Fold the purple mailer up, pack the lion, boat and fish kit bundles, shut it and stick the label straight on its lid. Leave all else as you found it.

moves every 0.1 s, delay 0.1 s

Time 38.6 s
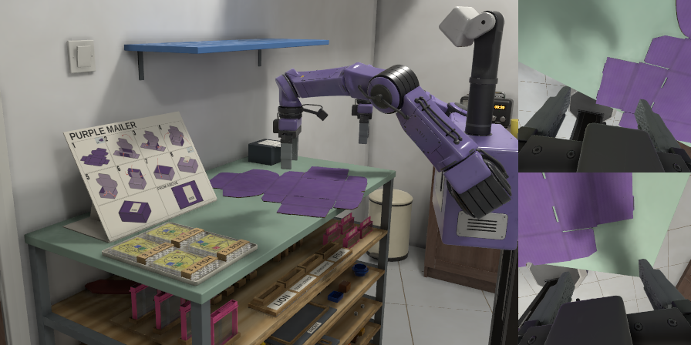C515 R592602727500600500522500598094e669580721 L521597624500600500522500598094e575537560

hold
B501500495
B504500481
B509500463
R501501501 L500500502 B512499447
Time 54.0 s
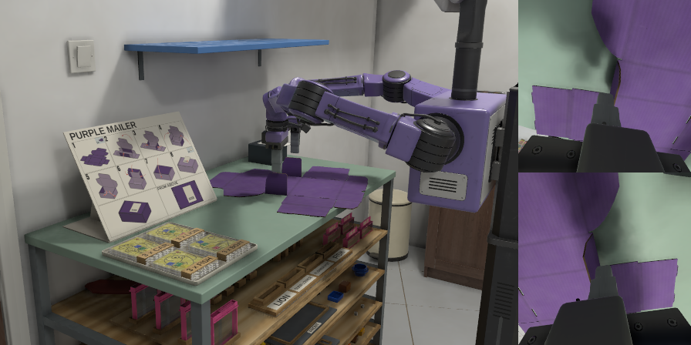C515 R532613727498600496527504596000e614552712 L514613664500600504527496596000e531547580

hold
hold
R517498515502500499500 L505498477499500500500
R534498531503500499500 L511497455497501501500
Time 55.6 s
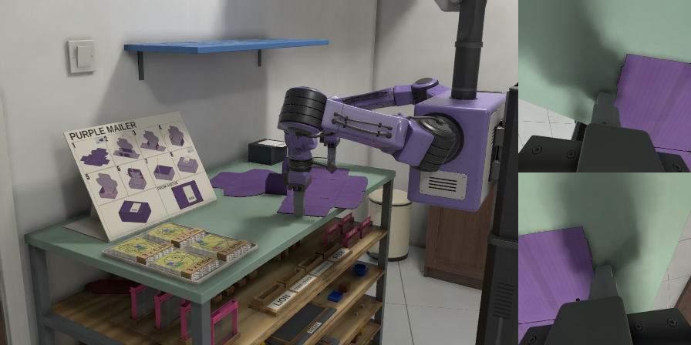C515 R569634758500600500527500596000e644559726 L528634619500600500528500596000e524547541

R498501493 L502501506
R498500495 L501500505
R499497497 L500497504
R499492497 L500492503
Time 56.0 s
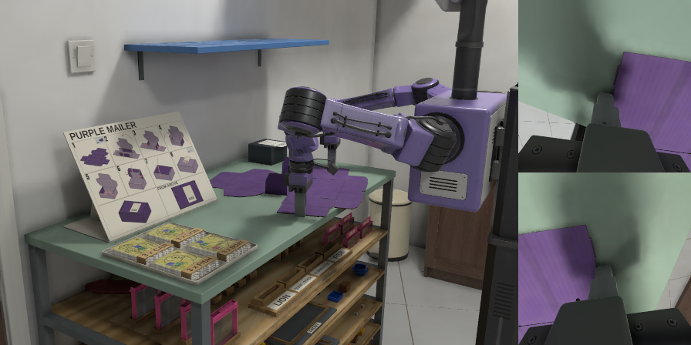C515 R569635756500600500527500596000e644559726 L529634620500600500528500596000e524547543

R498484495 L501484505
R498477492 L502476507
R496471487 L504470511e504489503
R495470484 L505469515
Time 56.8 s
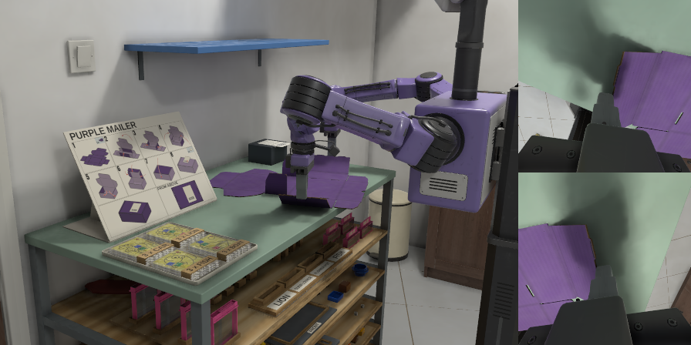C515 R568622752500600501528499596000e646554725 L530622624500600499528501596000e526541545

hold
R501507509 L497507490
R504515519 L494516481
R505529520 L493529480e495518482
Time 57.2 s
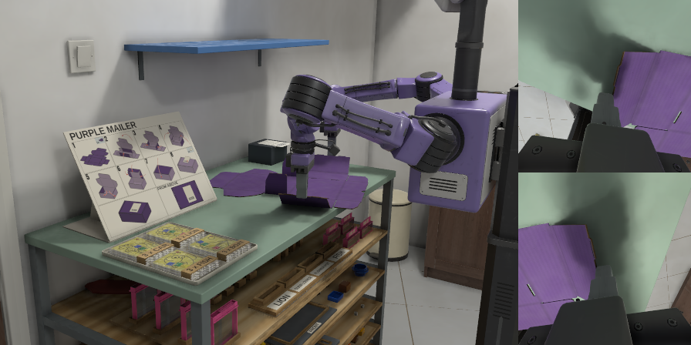C515 R568622753500600501527499596000e646554725 L530622624500600499528501596000e526541545

R503536512 L496537488
R500530500 L500530498
R498516494e500508501 L503516506
R498497491 L503496509
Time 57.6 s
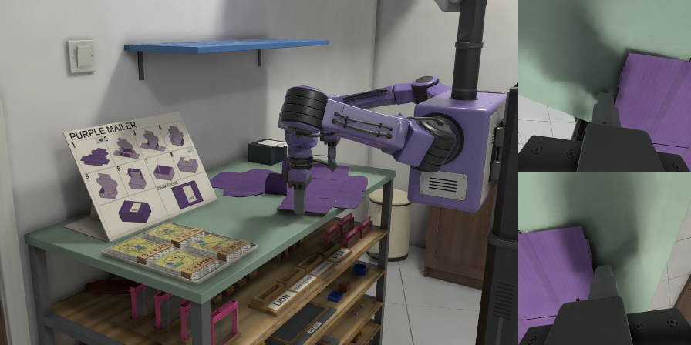C515 R569633757500600500527500596000e644558726 L529633619500600500528500596000e524546541

R498483491 L503483509
R496473486 L504473513
R494469480 L506470519
R492471472 L508470527e504487521
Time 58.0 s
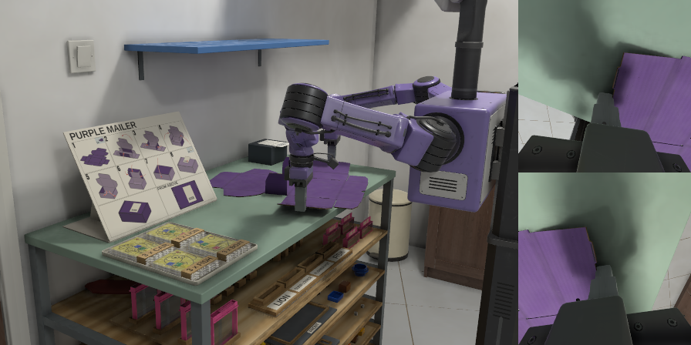C515 R568629755500600501528499596000e645557726 L530629622500600500528501596000e525544544

R490476466 L510474534e504490527
R489485463 L511483538e504493532
R490495468 L510493534e504496530
R497502493 L502502510e500501508
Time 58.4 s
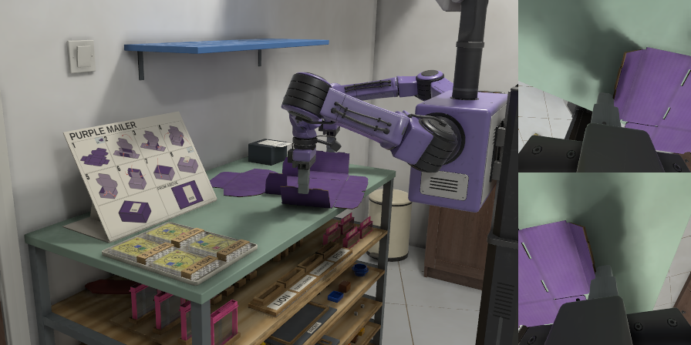C515 R566620745500600501528499596000e646553725 L533620631500600500528501596000e526540552

R505508518 L494507483e497504481
R511511537 L488511460e496507460
R513512543 L487512454e497509455
R510509534 L490509466
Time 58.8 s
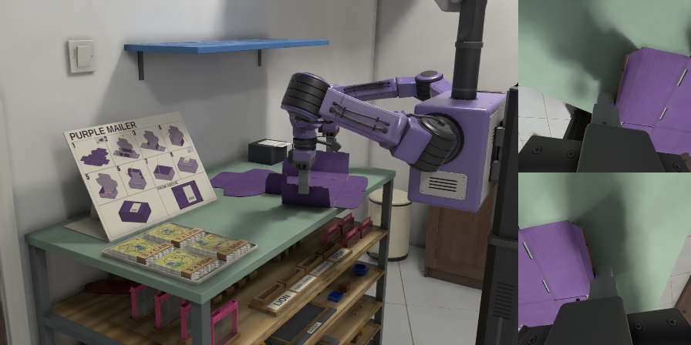C515 R566622747500600500527500596000e646553725 L532621629500600500528500596000e526540550

L495505482
hold
hold
hold
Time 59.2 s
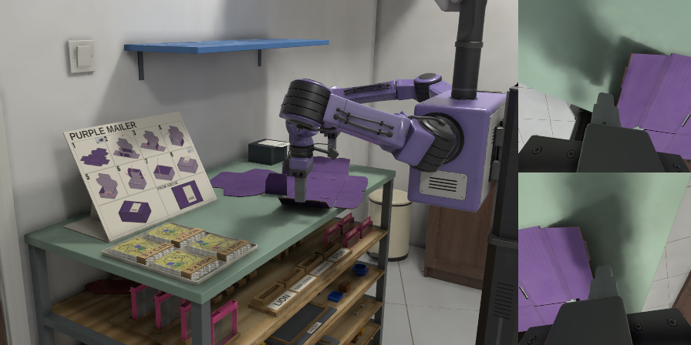C515 R568624756500600499527500596000e645555725 L529624621500600500528500596000e525542541

hold
R517492495 L518492495
R535485489 L536485491
R547483481e557501502 L550483490e508483498
R549486474e557507500 L554486495e506485505
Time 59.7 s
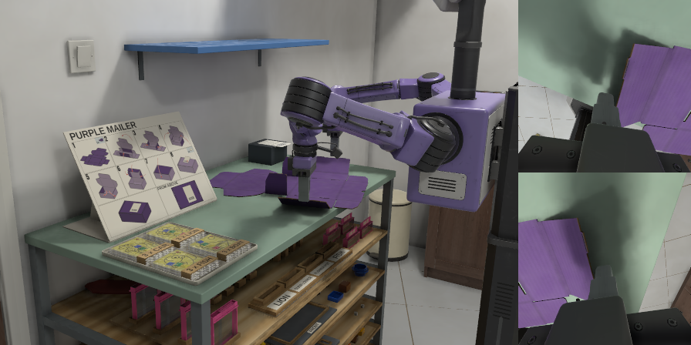C515 R573622755500600500527500596000e651554726 L534622620500600500528500596000e526540540

R543495466 L554495505e504487520
R535504459 L551504516e503489536
R521517455 L542517526e502496548
R508527455 L531527533e500506553
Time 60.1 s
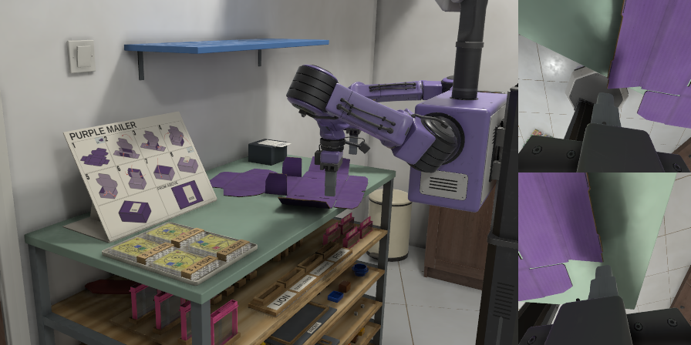C515 R588619744499600500527500596000e670557725 L552619620499600500528500596000e528535545

R498535462 L519535533e499515550
R494538470 L510538529e499520543
R495531481 L505532519e499517528
R497520489 L503521510e499512516
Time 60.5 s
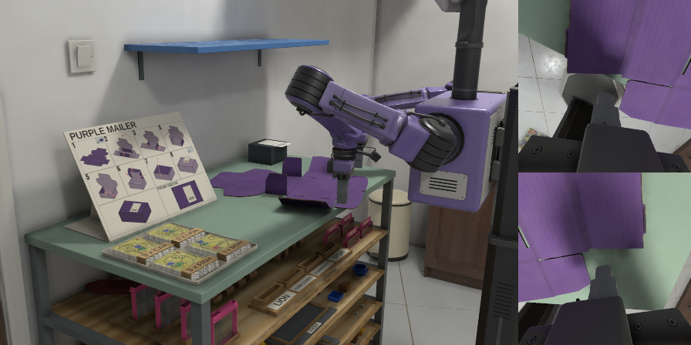C515 R589630731500600500527500596000e672560725 L561629631500600499528501596000e528538563

R498508493 L502510506e499507508
R499503492 L501503506
R498501493 L501501506
R499500495 L501500505
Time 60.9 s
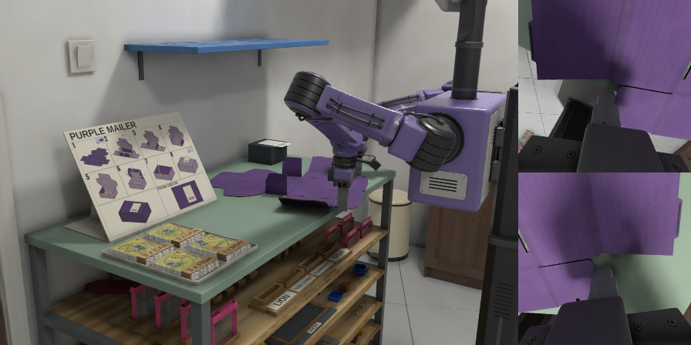C515 R588635727500600500527500596000e670560726 L562635634500600500528500596000e528541568

R499497497 L501497503
R499493496 L500492503
R499487496 L500486504
R498482494 L501482505
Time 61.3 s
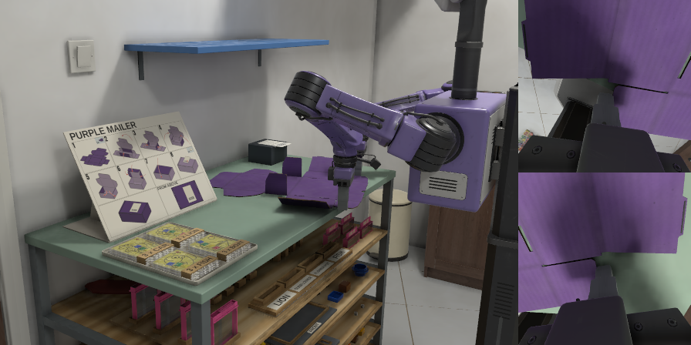C515 R588634727500600501527499596000e670560726 L562634635500600499528501596000e529541568

R498480492 L502479507
R497479491 L503479508e503492498
R498485492 L502484508
hold
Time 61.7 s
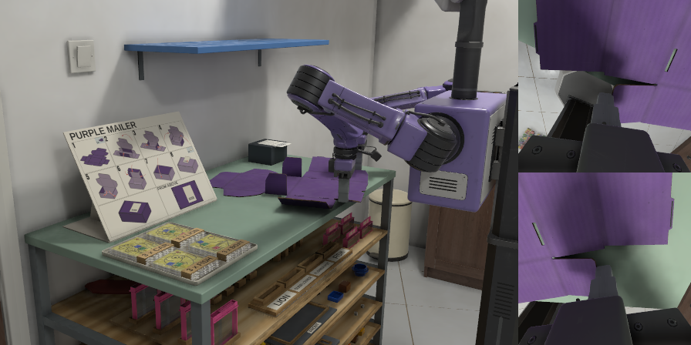C515 R588628725500600501528499596000e670558726 L562628636500600499528501596000e530537568

hold
R499500498
hold
hold
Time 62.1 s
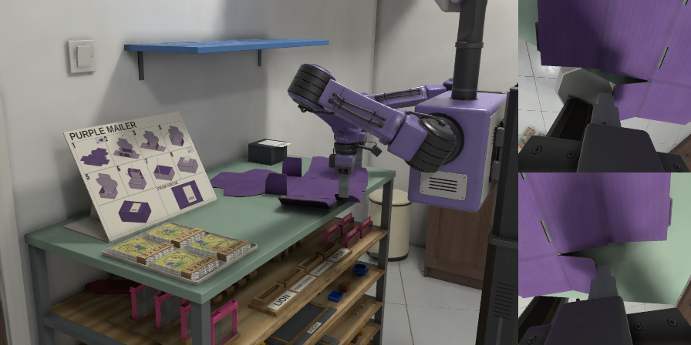C515 R588626724500600500528499596000e670558725 L563625637500600500528501596000e530537568

R502504507 L497504492
R504510515 L495510485
R504520516 L495520484
R503526509 L497527491e493514498
R500522498 L500523500e496514507
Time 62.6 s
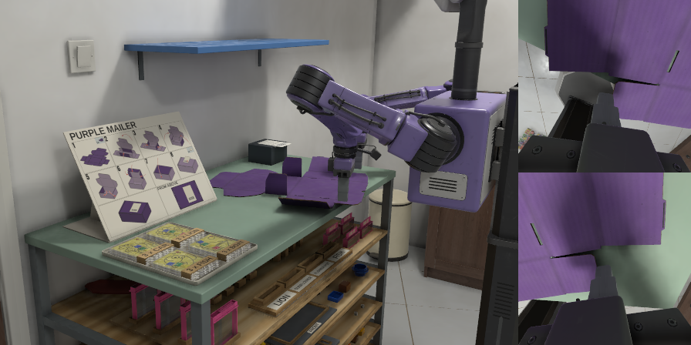C515 R588629728500600500527500596000e671559725 L561628634500600500528500596000e529537565

R498511491 L502513507e499509510
R496493488
R496479486
R494469481
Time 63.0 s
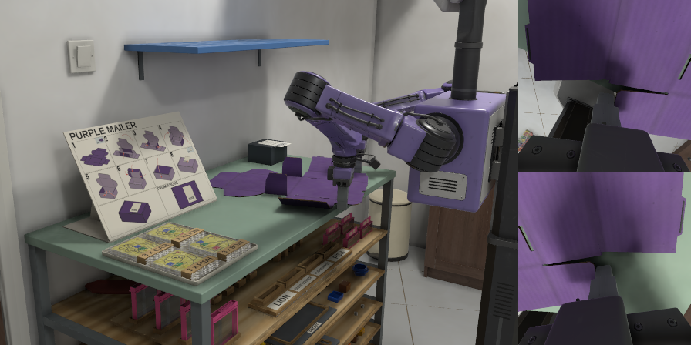C515 R588633726500600500527500596000e670560726 L562634635500600500528500596000e528541568

R492467472
R489473460497500501500
R486483451494500501500 L500500502
R485501445490500502500e484497502 L500500503
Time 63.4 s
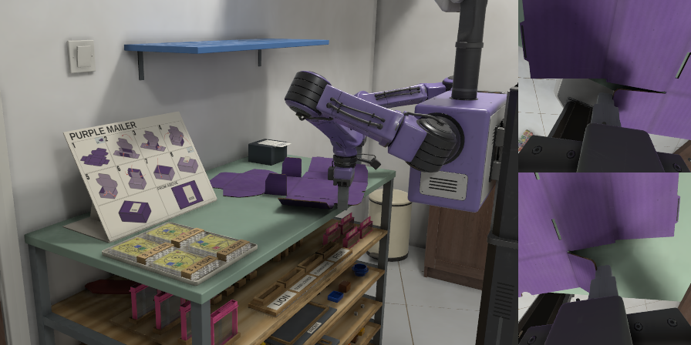C515 R586622719499600500528500596000e669556725 L562634634500600500528500596000e528541568

R485513449489500503500 L500500504
R489526459489500503500 L501500504
R492532472490500503500 L502500505
R496529485
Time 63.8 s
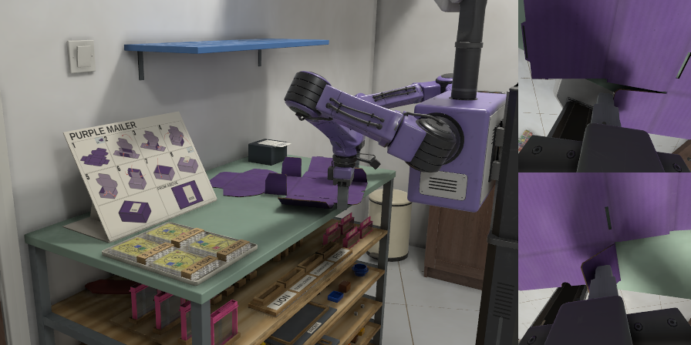C515 R581625701497599489528511595000e663555726 L562634635500600500528500596000e529541569

R498521494
R500511499
R500505500
L500500500
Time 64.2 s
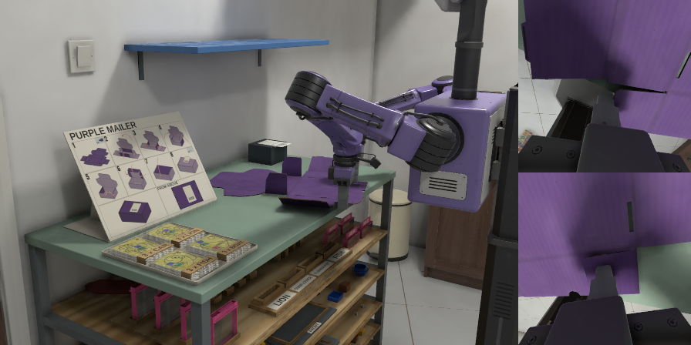C515 R580632698495599484527517595000e661557727 L562634636500600500528500596000e529541569

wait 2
L500500502
L500498504
L501489506
L502478510e505491502
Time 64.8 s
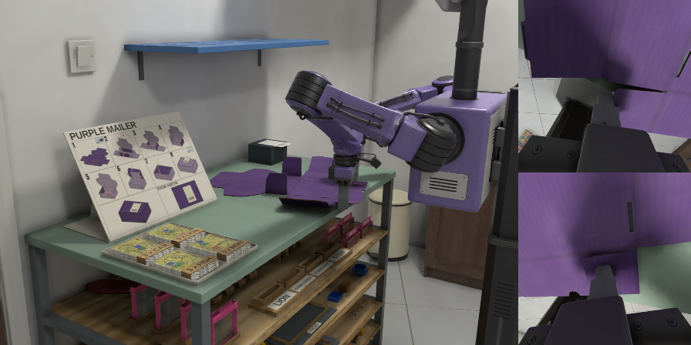C515 R580632698495599484527517595000e661557726 L562634637500600500528500596000e529541570

L505470519e507489507
L508468529e510489514
L511473541503500499500e512494523
L514483550506500498500e512501528
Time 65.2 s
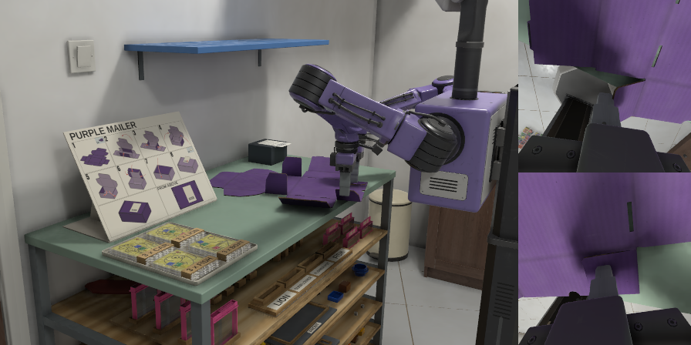C515 R580632698495599484527516595000e661557727 L564624642500600500527500596000e531537571

L516500556509501497500e510512532
L515513555511501497500e508520532
L513526545511500497500e504525526
L509533533510500497500e501526519
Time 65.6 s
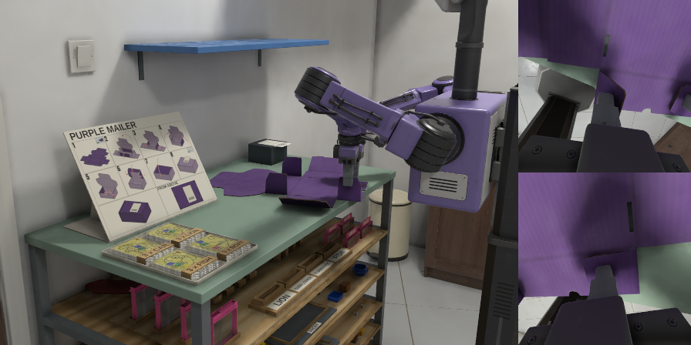C515 R580632698495599484527517595000e661557726 L569624660503600509528490596000e535540582

L505530519507500498500e499521511
R501502501 L502519508
R502488505501500500500 L499494498500500500500
R504472512504500499500 L496472488497500501500
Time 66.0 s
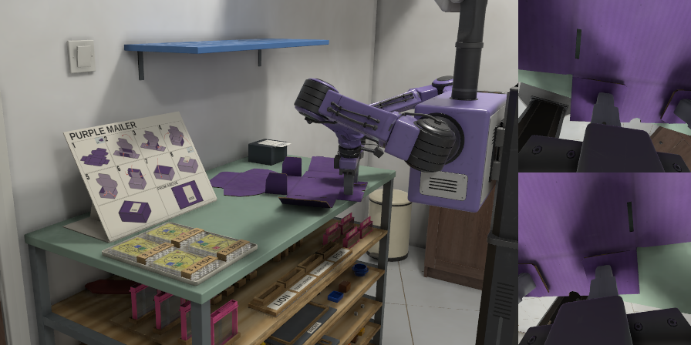C515 R580632698495599484527517595000e661557726 L571632666505599516528483595000e535547587

R508462527507500498500 L492462473493500502500e498474480
R512462539509500497500 L489463460491500503500e496473473
R512464541509500497500 L488465459491500503500e496475471
R509466534507500498500 L490467467493500502500
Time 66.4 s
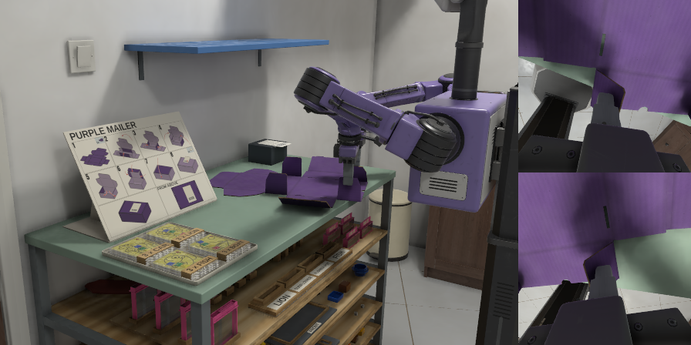C515 R583621707497600491528509596000e665555726 L568621657502600509528491596000e535540581

R506476521505500498500 L494476480495500501500
R503487510
L499496496
R500499501
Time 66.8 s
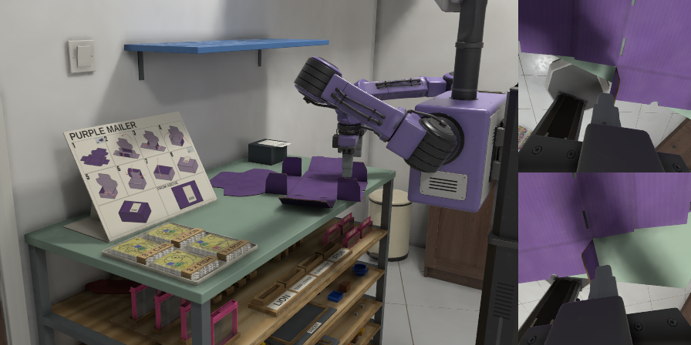C515 R585613714499600496528504596000e669553725 L566613650501600504528496596000e534533574

hold
hold
R521497489501499497500 L493496513502513501513
R539498478502499493500 L485493526505526501527e493519506
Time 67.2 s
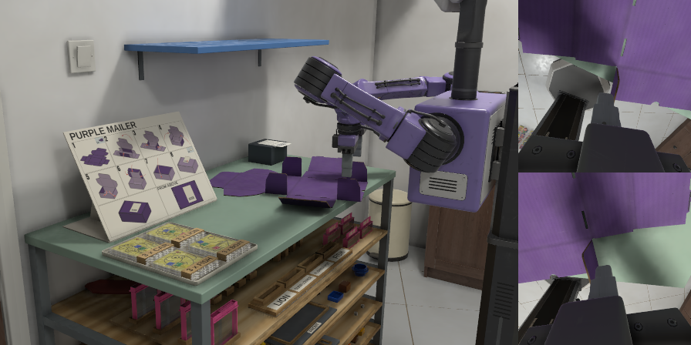C515 R585613714499600497528503596000e668553725 L566613650501600504528496596000e534533574

R543512472501499491500 L480491536507536501500e490528508
R533530475500500491500 L479492538509538501511
R516542484 L480498539509538503500
R504541493e494509503 L483506540510538504510
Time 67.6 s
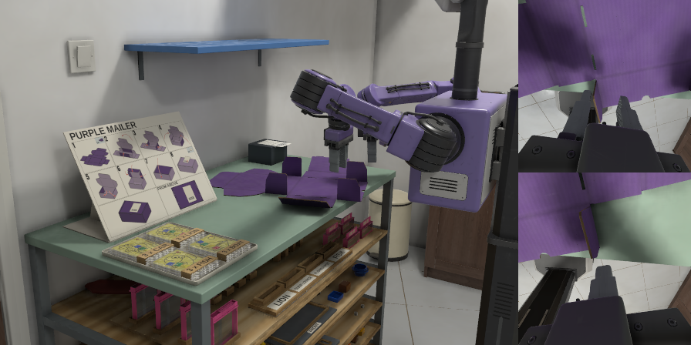C515 R598618706508600498527500596000e675556724 L560610662503599511564490577038e532541577

R499528499 L487512541511538506500
L490515541512538506511e498538515
R500504500 L491517540513538507500
L491517539513537507510
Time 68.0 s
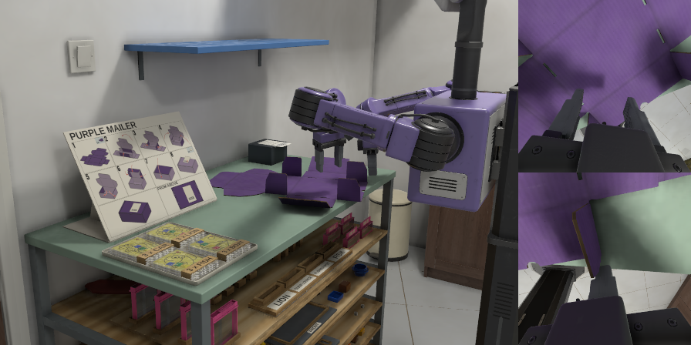C515 R598627705510599498527500596000e673559725 L555614676504598521591487539059e531551582

L491517540513537507500
L492519541513537507505e508535517
L496529545513534508500e514541521
L499538546512530508500
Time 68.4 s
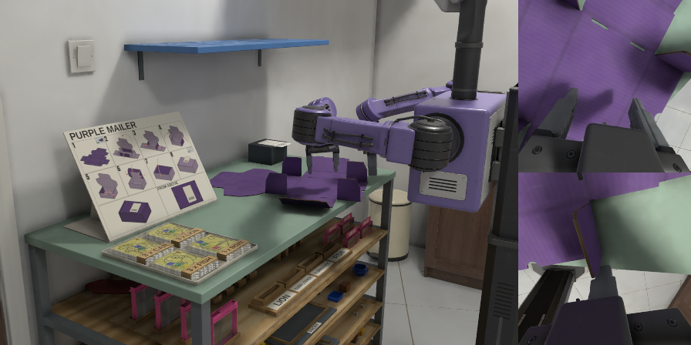C515 R598627705510599498527500596000e673559725 L552620689509594532600492495074e533563588

L501537534509519506500
L501529518
L501520506503503501500
L500515501
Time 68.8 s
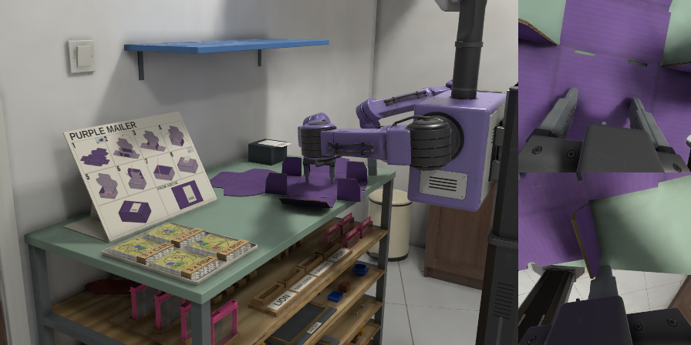C515 R598628705510599498527500596000e673558725 L552632700511592538596500473074e538574595

L501511500
hold
hold
hold
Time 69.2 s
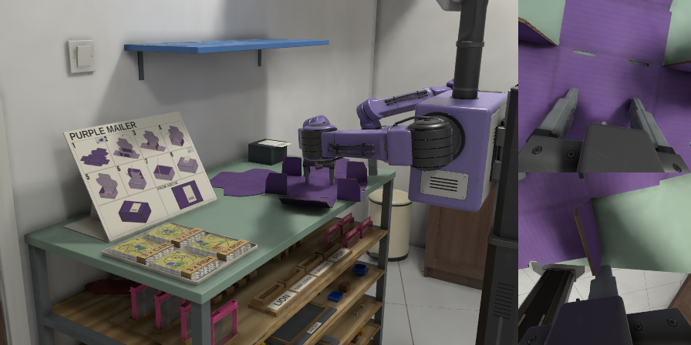C515 R598627704510599498527500596000e673558725 L552632700511591540596500473074e538575595

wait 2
R498500502
hold
R498501502
hold
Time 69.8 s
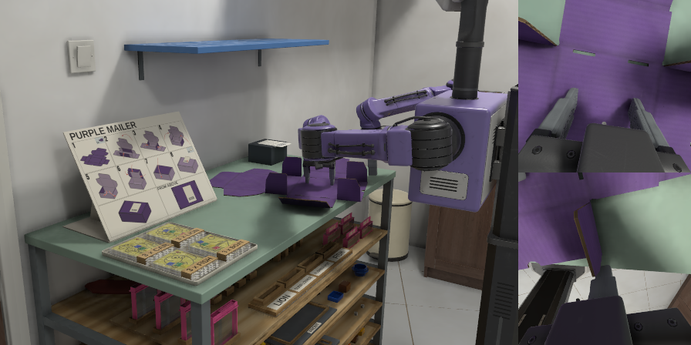C515 R598627705510599498527500596000e673558725 L552632700511591540596500473074e538575595

hold
hold
R495499502
R490496504
R487490505
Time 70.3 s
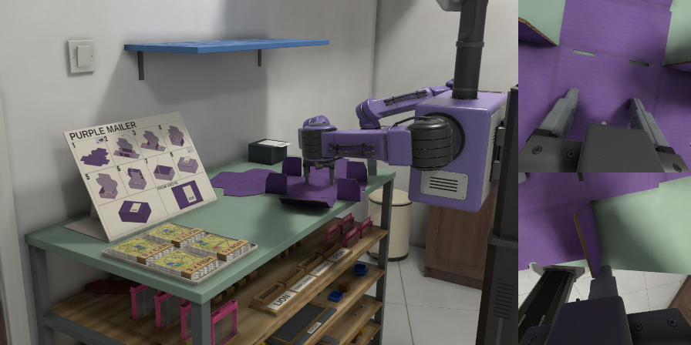C515 R597627705510599498527500596000e672558725 L552632700511591540596500473074e538575595

R486484505
R482479506
R476475508
R468475511500500501500
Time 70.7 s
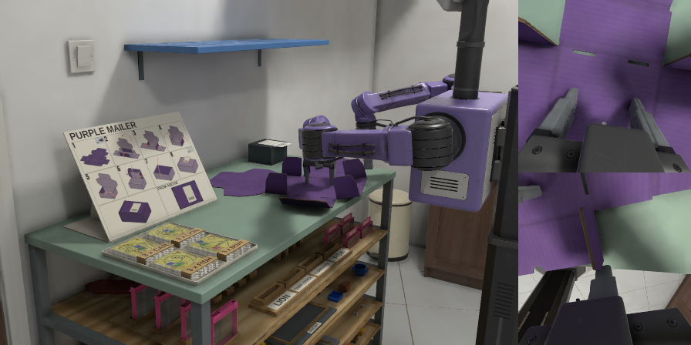C515 R593621706511599497527500596000e669555725 L552632700511591540596500473074e538575595

R460478513
R455486514e461485498
R454495514e460492498
R457505513
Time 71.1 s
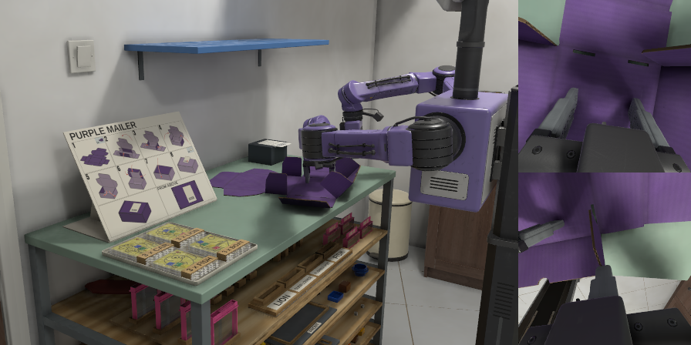C515 R581613709510599497527500596000e659549725 L552632700511591540596500473074e538575595

R463510512
R474511509
R487507505
R505497500
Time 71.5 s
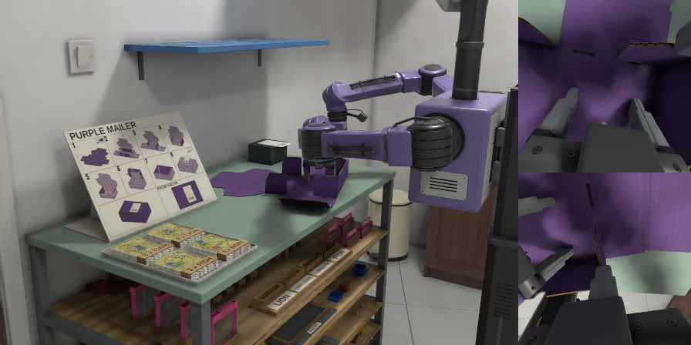C515 R570615712510599497527500596000e647548724 L552632700511591540596500473074e538575595

R515487497500500502500
R499477504502500508500
R471473513504500515500
R443482521505500518500e483500498
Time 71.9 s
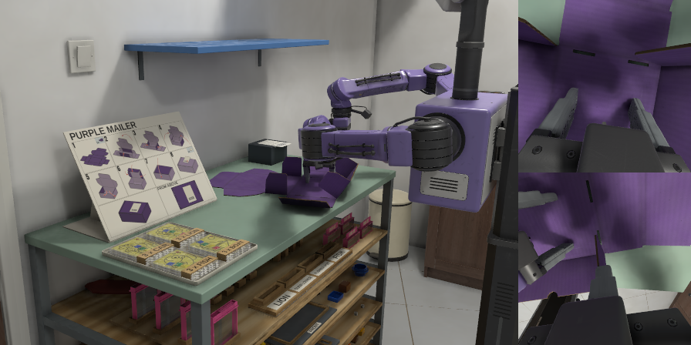C515 R571610713505600499527500596000e651547724 L552632700511591540596500473074e538575595

R428494523505500518500e466504496
R420505524505500517500e457509494
R418508524505500517500e453510491
R418510523505500516500e449512487
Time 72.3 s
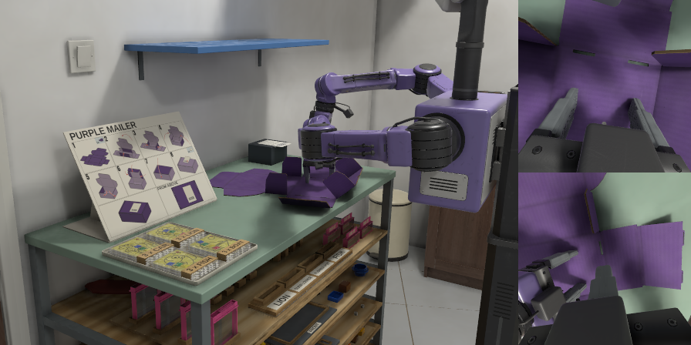C515 R548608720485599504527500596000e641547723 L552632700511591540596500473074e538575595

R420513522504500514500e447517483
R428521519
R439530515
R460542509
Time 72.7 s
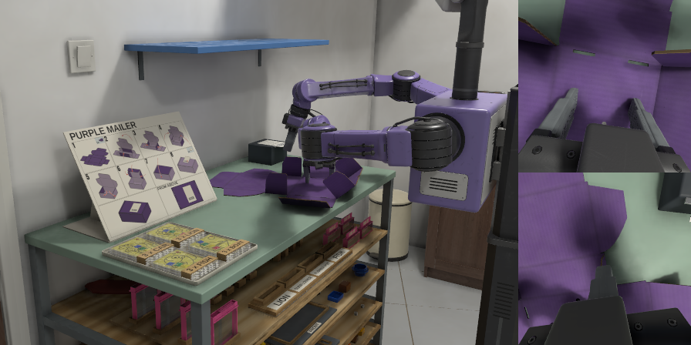C515 R522612727472596507527501596000e623552717 L552632700511591540596500473074e538575595

R480547505501500502500
R498536501
R508517500e510504508
R513496497e517494511
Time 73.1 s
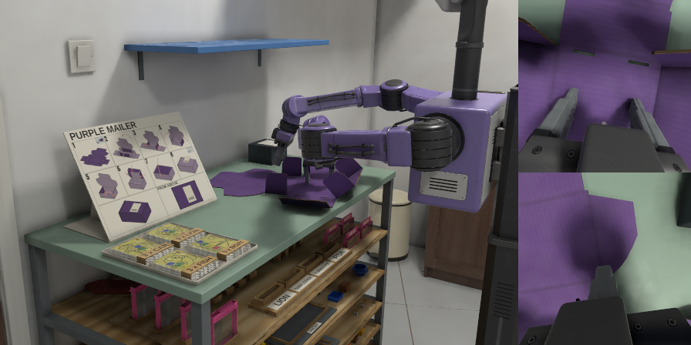C515 R515625728471595508527500596000e613560712 L552632700511591540596500473074e538575595

R516483497e520489512
R519478495500500501500e524485513
R523477495501500502500e529486515
R527478493501500503500
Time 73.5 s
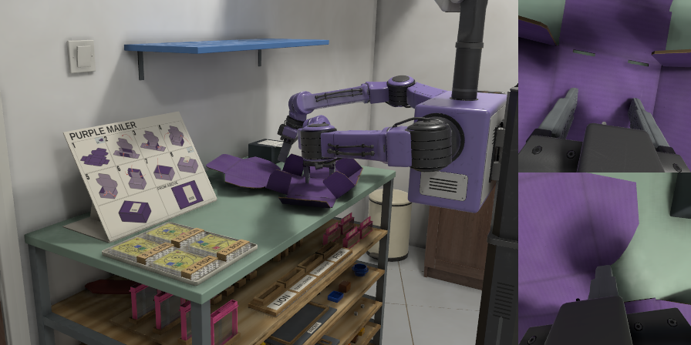C515 R521620726469595509527500596000e619557716 L552632700511591540596500473074e538575595

R532482492501500503500
R535488491500500504500
R536495492500500504500
R535502492501500504500
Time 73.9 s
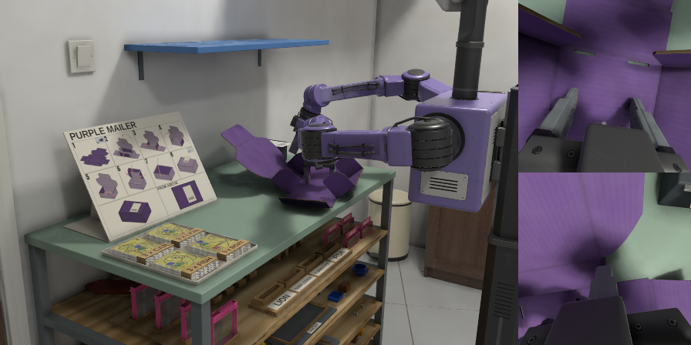C515 R531612723463592511527500596000e632552721 L552632700512591540596500472074e538575595

R533507493501500503500
R528511493e530507507
R523514495
R516516497
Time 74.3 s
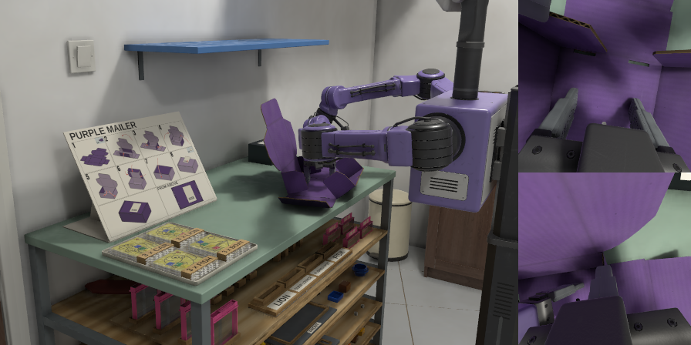C515 R542612720458590512528500596000e646552725 L552632700511591540596500472074e538575595

R509517499
R504516501499500499500
R500514502
hold
